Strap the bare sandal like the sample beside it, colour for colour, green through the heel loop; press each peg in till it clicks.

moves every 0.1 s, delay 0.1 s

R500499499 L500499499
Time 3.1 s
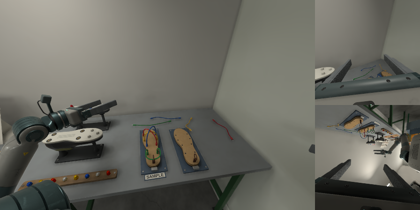C530 R603570295418507557443482420128e640621196 L440570375559507580578472445128e367626273 E531530

R500498499 L499498499
R500493499e500494501 L499494499e500494501
R499487499e500488500 L499487499e500488500
R499480499e500481500 L500480499e500480500
R499474499e500475500 L500474499e500475501
R500469499e501471501 L500468498e499471503
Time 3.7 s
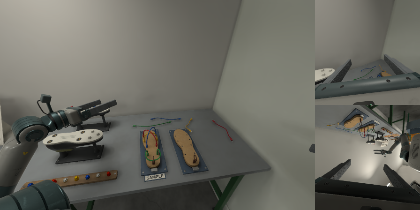C530 R603570295418507557443482420128e640620196 L440569376559507580578472445128e366625274 E531530

R500466499e502469502 L499466499e499469504
R500467499e502469502 L499466499e498469504
R500469498e501471501 L500469499e499471503
R500471498e500472501 L500471499e500472502
R500471498e500473501 L500471498e500473501
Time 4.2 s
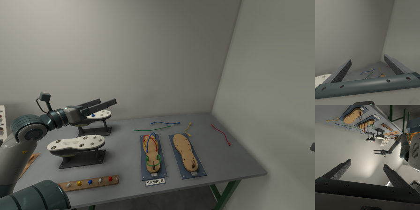C530 R603568295418507557443482420128e641619196 L440568376559507580578472445128e366624275 E531530

R499473499e500474500 L499473499e500473500
R499474499e499475500 L499474499e500474499
R499474499e499474500 L499474499e501474499
R500471499e500472501 L500471499e500473501
R500471499e500472501 L500471498e500472501
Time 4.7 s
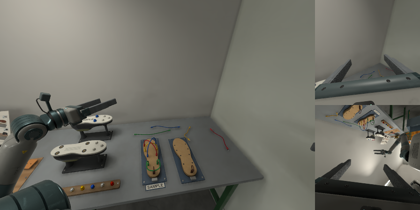C530 R603568295418507557443482420128e641619196 L440568376559507580578472445128e366624275 E531530

R500472499e500473501 L500472498e500473501
R499474499e499474500 L499474499e500474499
R499473499e500474500 L499473499e500473500
R499474499e500474500 L500473499e500474500
R500473498e500474500 L500472499e500474501
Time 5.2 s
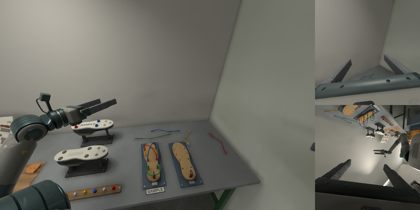C530 R603568295418507557443482420128e641619196 L440568376559507580578472445128e366624275 E531530

R500474498e499475500 L500474499e501475499
R500478498e497476499 L499478499e503477495
R499485499e498483499 L499485498e502483495
R499492499 Le501491497
hold
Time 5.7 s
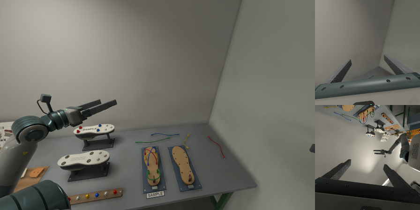C530 R603570295418507557443482420128e640621195 L440569376559507580578472445128e367626273 E531530

hold
hold
hold
hold
B501500501
